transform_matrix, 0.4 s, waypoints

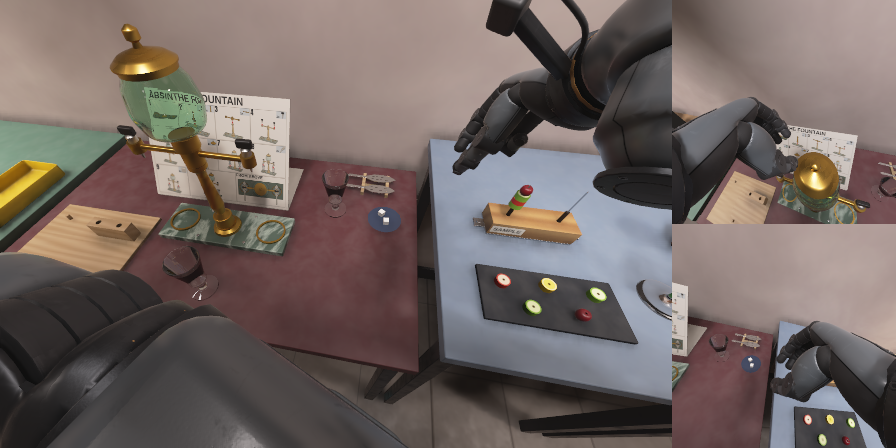R 445 50 388, -4 31 -95, 100 9 -1, 24, tips 17 26 124, 25 67 125, 6 67 125, -13 41 67. L 315 573 564, 37 -20 -91, -52 -86 -2, 30, tips 17 -23 124, 26 -70 124, 6 -70 125, -13 -40 66. Camera 114 40 599, 53 33 -78, 53 -85 0
right matrix: -0.080 0.996 -0.040 0.445 0.946 0.089 0.312 0.050 0.315 -0.012 -0.949 0.388; gripper: 0.024; thumb: 0.017 0.026 0.124; index: 0.025 0.067 0.125; middle: 0.006 0.067 0.125; ring: -0.013 0.041 0.067
left matrix: 0.774 -0.516 0.367 0.315 -0.474 -0.857 -0.205 0.573 0.420 -0.015 -0.907 0.564; gripper: 0.030; thumb: 0.017 -0.023 0.124; index: 0.026 -0.070 0.124; middle: 0.006 -0.070 0.125; ring: -0.013 -0.040 0.066

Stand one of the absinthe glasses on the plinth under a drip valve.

right matrix: -0.080 0.996 -0.039 0.445 0.946 0.089 0.313 0.050 0.315 -0.012 -0.949 0.388; index: 0.025 0.067 0.124; middle: 0.006 0.068 0.125; ring: -0.013 0.041 0.066
left matrix: 0.767 -0.516 0.381 0.382 -0.457 -0.857 -0.239 0.555 0.450 0.009 -0.893 0.525; gripper: 0.073; thumb: 0.017 0.000 0.124; index: 0.028 -0.094 0.124; middle: 0.006 -0.094 0.125
